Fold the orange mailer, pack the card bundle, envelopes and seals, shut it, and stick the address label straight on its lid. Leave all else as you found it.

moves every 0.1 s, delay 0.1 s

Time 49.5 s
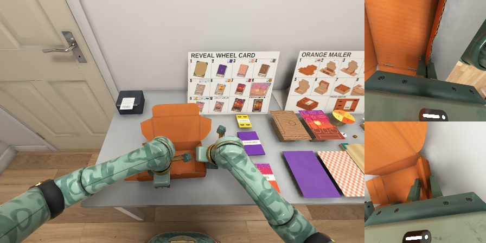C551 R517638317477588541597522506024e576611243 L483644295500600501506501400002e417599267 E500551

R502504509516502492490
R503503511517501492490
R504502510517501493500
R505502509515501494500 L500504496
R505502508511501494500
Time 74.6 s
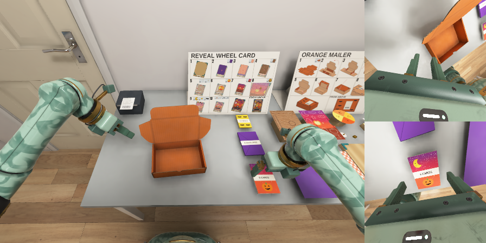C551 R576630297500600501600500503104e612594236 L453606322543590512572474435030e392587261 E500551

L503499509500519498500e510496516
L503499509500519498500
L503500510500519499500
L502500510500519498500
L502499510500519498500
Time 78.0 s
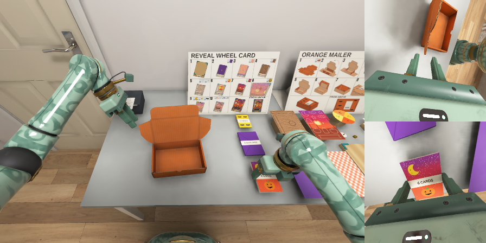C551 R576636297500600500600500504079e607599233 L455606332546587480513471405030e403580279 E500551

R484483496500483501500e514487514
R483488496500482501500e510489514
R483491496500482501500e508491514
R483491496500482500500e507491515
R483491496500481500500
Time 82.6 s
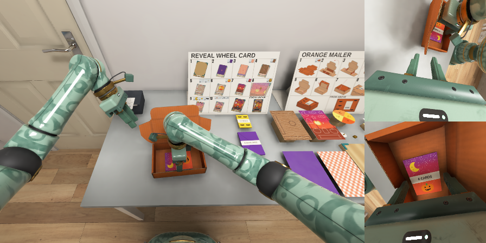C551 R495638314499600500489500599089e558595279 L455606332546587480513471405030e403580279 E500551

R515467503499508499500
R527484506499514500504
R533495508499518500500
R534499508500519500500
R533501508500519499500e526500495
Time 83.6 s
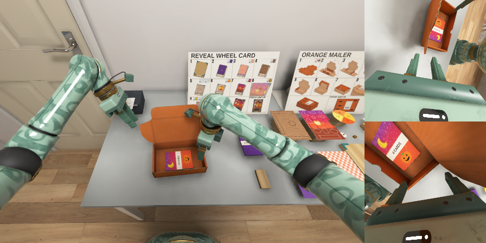C551 R523627321499600500542500591096e580589282 L455606332546587480513471405030e403580279 E500551

R530501507500518500500
R531501507500519500500e519498492
R530501507500519500500e517499492
R531501507500519499503e517497492
R531501507500518499500e517496492
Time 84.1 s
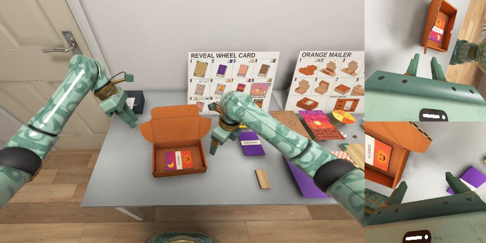C551 R538628325499600500570501571102e591587279 L455606332546587480513471405030e403580279 E500551

R531501507500518500500
R530501506500518500500
R530501506500519500507
R531501507500519500500
R532501507500519500500
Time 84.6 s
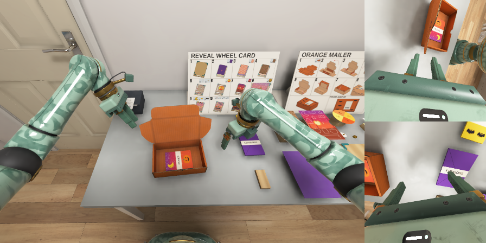C551 R554629329499600500590501544109e600585275 L455606332546587480513471405030e403580279 E500551

R533501507500518500500
R533501507500518499500
R532501507500518499500e509497494
R529500507500516500500
R519500504500510500500
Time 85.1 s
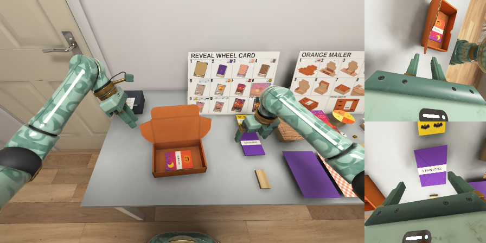C551 R571630333500600499599500512109e607582272 L455606332546587480513471405030e403580279 E500551

hold
hold
hold
R500500500
R500502500
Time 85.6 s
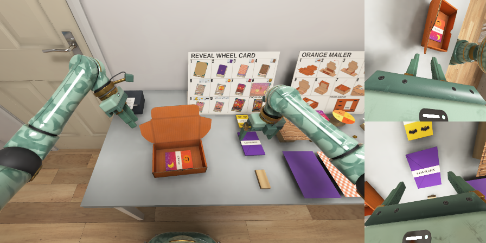C551 R574630334500600499600500507109e608581271 L455606332546587480513471405030e403580279 E500551

R498513501501499500500
R496524502501497500500
R496529501
R498526500
R500516500
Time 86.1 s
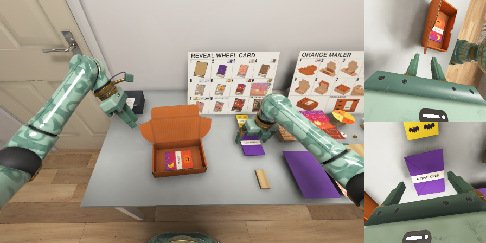C551 R573640335500600500600500509109e605585270 L455606332546587480513471405030e403580279 E500551

hold
R500500499
R499499499500500500460
R500500499500500500460
R500500500500500500460
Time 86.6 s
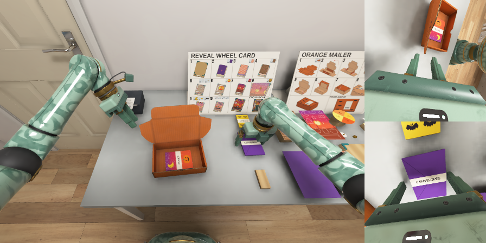C551 R573642335500600500600500509089e604586269 L455606332546587480513471405030e403580279 E500551

R500500500500500500490
R500500500500500500490
R500500500500500500490
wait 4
R500487499
R498474498500498500500
R493471495500492499500
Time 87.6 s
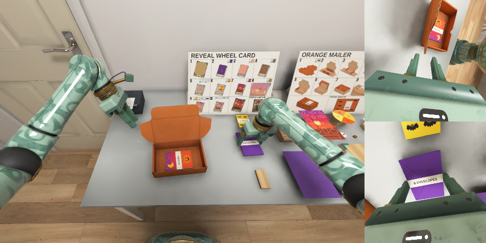C551 R573641335500600500600500509084e605586269 L455606332546587480513471405030e403580279 E500551

R486477491500486499500
R482484488500483500500
R482488488499482501500e499501500
R482490488499481500500
R481491488500481500500
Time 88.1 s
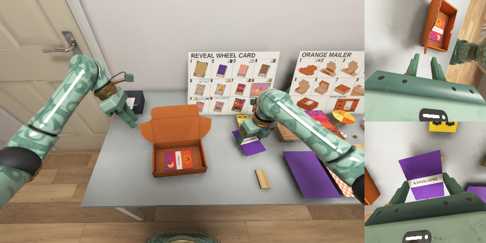C551 R566630330500600501595500532084e607583270 L455606332546587480513471405030e403580279 E500551

R481491488500481500500
R482491487500481500500
R482491487500481500500
R481491487499482500500
R481491488499482500500
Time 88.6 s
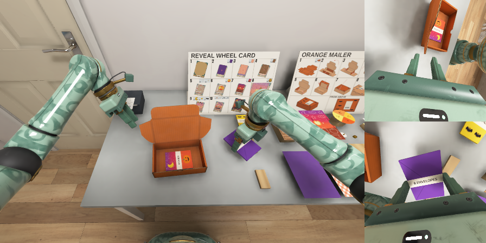C551 R557625324500600501578499563084e606583272 L455606332546587480513471405030e403580279 E500551

R479491489500481500500
R475493490500481501500e488504508
R469495491500482500500e482506511
R462498493500482500500e475506514
R456499495500481500500e469506517
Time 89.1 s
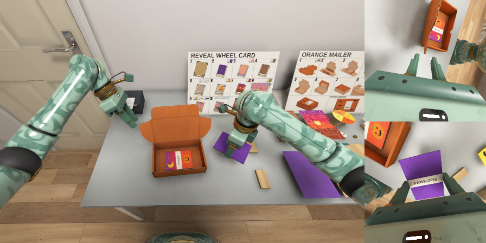C551 R544622318500600500553500585084e601583276 L455606332546587480513471405030e403580279 E500551

R453501496500481501500e464507516
R452502497500481500500e462507515
R452502498500482500500e460507513
R451502498500482501500e458506511
R451502497500482501500e460501511
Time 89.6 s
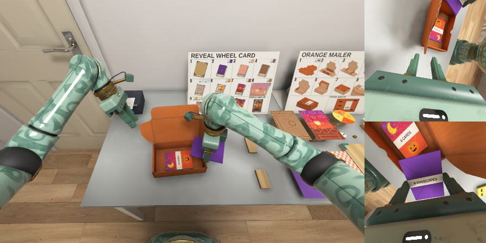C551 R520623316501600500521500598084e582587284 L455606332546587480513471405030e403580279 E500551

R452502497501481501500e462496512
R456501498501483501500e463497508
R463501498501486501500e467500503
R478500498500492500500e480501500
hold
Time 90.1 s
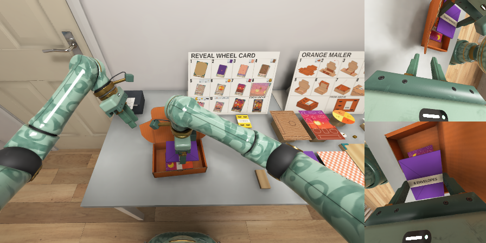C551 R497624315500600500490500600084e562586288 L455606332546587480513471405030e403580279 E500551

R500499500500500501500
R501500500
hold
R500502499
R500513499
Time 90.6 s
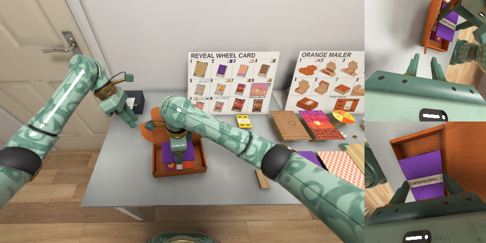C551 R495624315500600500488500599084e560587288 L455606332546587480513471405030e403580279 E500551

R501527500
R501536499
R501537499501500500500
R500531499
R500522500501500500510
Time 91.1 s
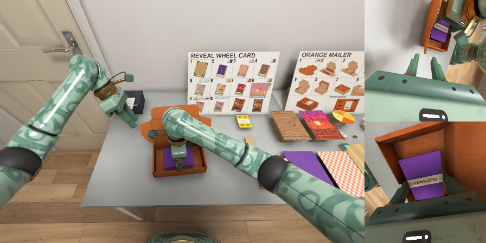C551 R495638315500600500488501599084e559593282 L455606332546587480513471405030e403580279 E500551

R500511500501500500506
R500504499
hold
hold
hold
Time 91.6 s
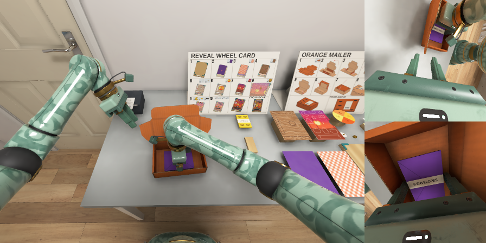C551 R495644315500600501488500599090e558595279 L455606332546587480513471405030e403580279 E500551

hold
R500485500
R501470500
R504458500500502500500
R510457500499505500500
R522468501499511500500
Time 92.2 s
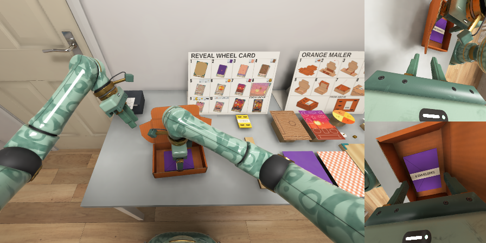C551 R496631315500600501489499599090e560592283 L455606332546587480513471405030e403580279 E500551

R532483502499516500500e530492505
R538492502499519500500e533496499
R539493502500519499500e535495498
R538493502500519499500e535492497
R538493502499520500500e534491496
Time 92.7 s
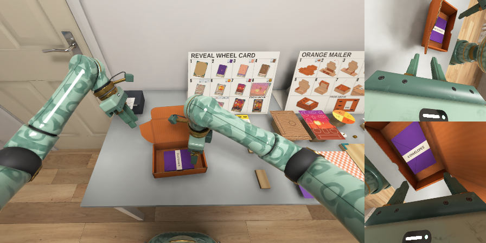C551 R513623316500600501519499598090e575587286 L455606332546587480513471405030e403580279 E500551

R538493502499520500500
R538494502500520499500
R538494502500520499500
R537493501500519500500
R537493502499519500500e528492488
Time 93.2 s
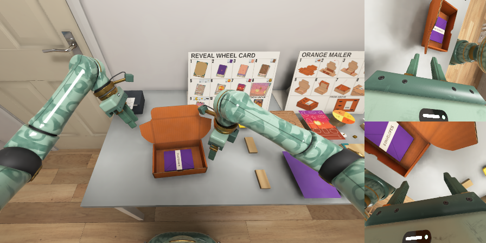C551 R533620317500600501552499585090e592582283 L455606332546587480513471405030e403580279 E500551

R537495505500519500500
R535498511501519500500
R533500519502519501500
R529505528503519501500
R526508536504519501494
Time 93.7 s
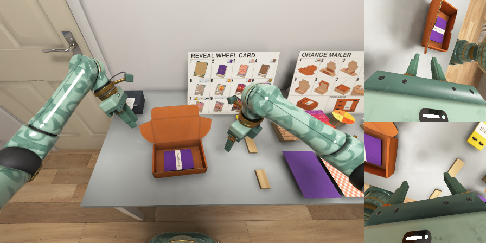C551 R551619324499600502578499562090e605578277 L455606332546587480513471405030e403580279 E500551

R524510540505519502500e493507499
R523510542506518502500e490508501
R523510541506518502500
R522510542507518501500
R523510543507519501500
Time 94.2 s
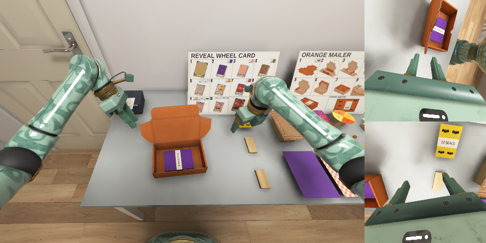C551 R563624345497599511595499533084e602581277 L455606332546587480513471405030e403580279 E500551

R522510542507518501500
R521509539506517502500
R517508533505514501500
R510504520504508500500
R503501507
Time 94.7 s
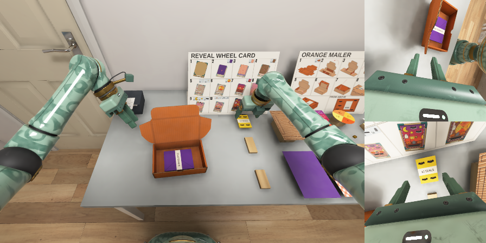C551 R573629364499598519600500504084e595579284 L455606332546587480513471405030e403580279 E500551

hold
hold
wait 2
R499499500
R499498500
hold
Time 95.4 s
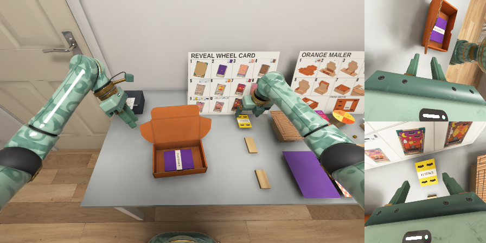C551 R573629365500598521600500503084e594579284 L455606332546587480513471405030e403580279 E500551

hold
hold
R501512499
R501525499500499501500
R500531499
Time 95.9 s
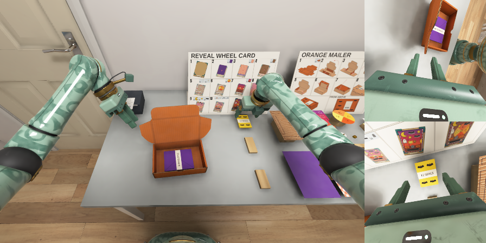C551 R574632365500598521600500503084e594579284 L455606332546587480513471405030e403580279 E500551

R500526499500499500500
R500516499
hold
hold
R500499500500500500460
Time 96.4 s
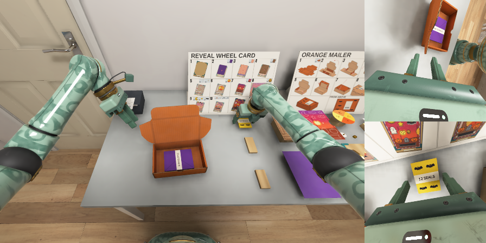C551 R574642365499598521600500505084e591582284 L455606332546587480513471405030e403580279 E500551

R500499500500500500460
R500499500500500500460
R500499499500500500490
R500499499500500500490
R500499499500500500490
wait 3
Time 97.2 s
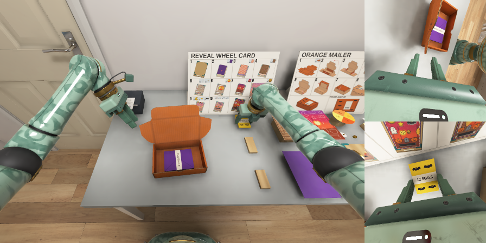C551 R574641365499598520600500505058e591582284 L455606332546587480513471405030e403580279 E500551

hold
R499486499
R498474496501498500500
R492473485500492500500
R486480474500485500500
R482486467499481500500
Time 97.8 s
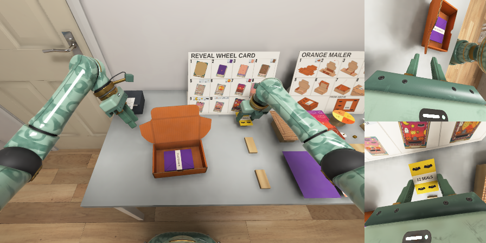C551 R571633361498598521599500512058e595582282 L455606332546587480513471405030e403580279 E500551

R481489466499481501500
R481491466499481501500
R481492466499480500500
R481492466499480500500
R481492466499480500500
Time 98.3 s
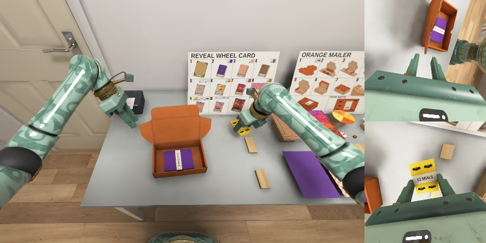C551 R562627344491598519589500545058e604583273 L455606332546587480513471405030e403580279 E500551

R481492466499480500500
R481492466499480500500
R481492465499481501500
R480492466499480501500
R475493470499480500500
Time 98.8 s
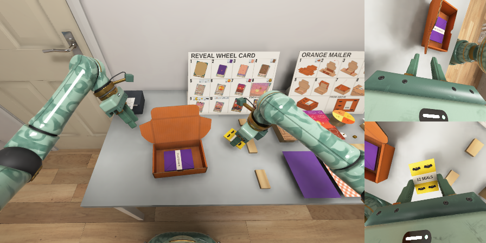C551 R553623327485598515569500573058e610583267 L455606332546587480513471405030e403580279 E500551

R470495475499480500500
R463497483500480500500e482509511
R456499489500481500500e473512517
R452501494500481500500e467511521
R451501497500481501500e464509521
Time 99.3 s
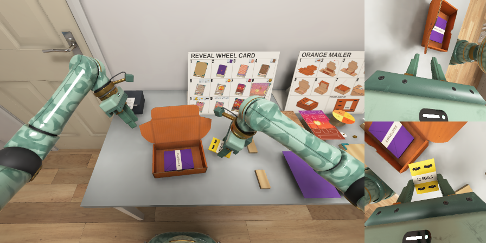C551 R534621317481598508539500592058e604585271 L455606332546587480513471405030e403580279 E500551

R450501497500481501500e462508520
R450501497500481500500e459506519
R450502497500481500500e458505517
R450501498501481501500
R455501497501483501500
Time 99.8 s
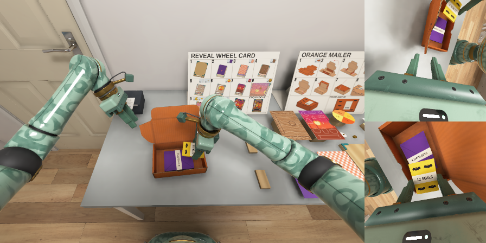C551 R508623315480598500505501600058e583589281 L455606332546587480513471405030e403580279 E500551

R462501498501486501500
R478501498500492500500
R492500499500497500500
hold
hold
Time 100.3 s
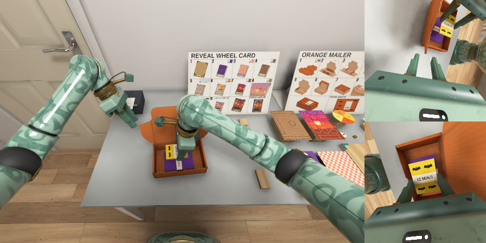C551 R495623314480598497488500599058e569589285 L455606332546587480513471405030e403580279 E500551

hold
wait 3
R501499499
hold
R501500500
hold
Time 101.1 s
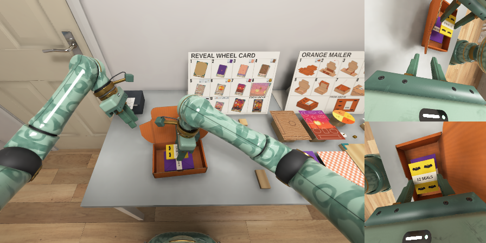C551 R495623314479598497488500599058e570589285 L455606332546587480513471405030e403580279 E500551

R500507500
R500518499
R500529498e496516484
R500534499
R500532499
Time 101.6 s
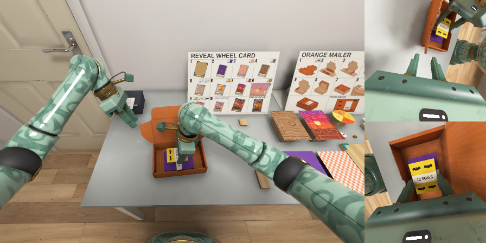C551 R495632314479598497488501599058e569592282 L455606332546587480513471405030e403580279 E500551

R500524499
R500515499501500501511
R500506500
hold
R500502500
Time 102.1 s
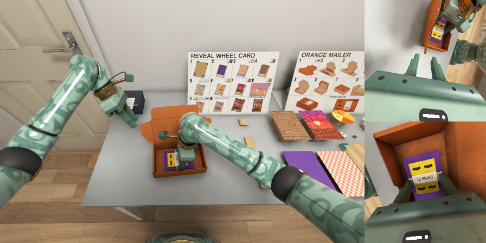C551 R495641314479598497488500599069e568596277 L455606333546587480513472405030e403580280 E500551

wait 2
R500488500
R501473500500500499496
R505459501
R513456501500500497486
R528458502500500494500
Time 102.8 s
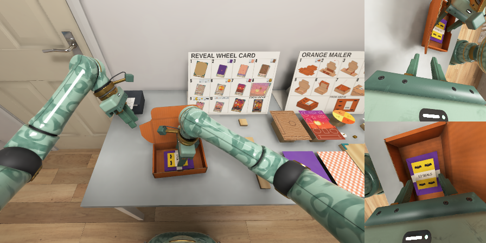C551 R496632314479598498488500599065e570593281 L455606332546587480513471405030e403580279 E500551

R540463503500500491486
R546465505500500490500e531467518
R546465506500500489493e530464517
R539462510500500491500
R531459517499499493500
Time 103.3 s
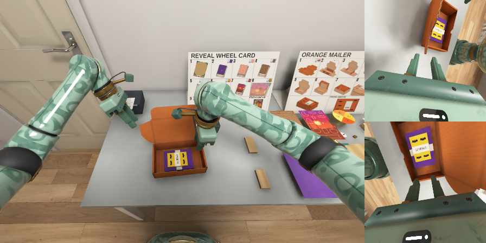C551 R515612317493600500488500599030e583578291 L455606332546587480513471405030e403580279 E500551

R518465527495499495500
R507476536490499497500
R499490540485499498500
R496500540484498498500
R496503536485498499500
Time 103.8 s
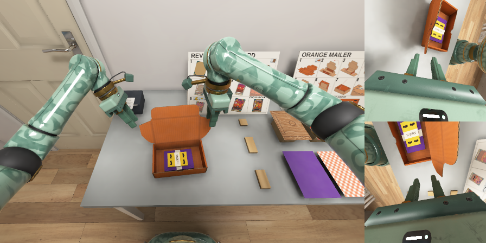C551 R523598332501599487487513598030e581559300 L455606332546587480513472405030e403580279 E500551

R497503529488499499500
R498502516494500499500
R499501505
R500500500501500500500
hold
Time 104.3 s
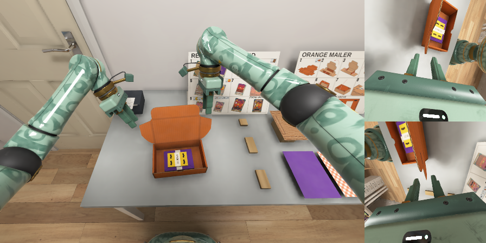C551 R521599344504595469486531594030e565554304 L455606332546587480513471405030e403580279 E500551

R500502499 L501501499
R501511496 L506510498499499501500e509509498
R501521492 L513520496
R501527490 L517526494499499501500
R501526491501499500500 L516524495499498501500
